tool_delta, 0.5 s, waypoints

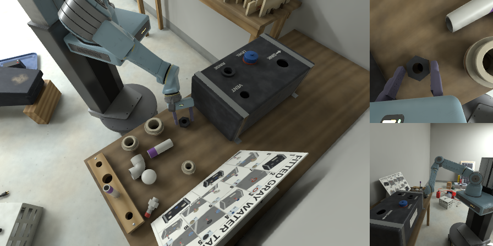R -33 698 426, 17 76 -62, -96 0 -27, 56. Camera 729, 0 86 51, 100 1 0

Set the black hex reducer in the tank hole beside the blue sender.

R497495507500500500500
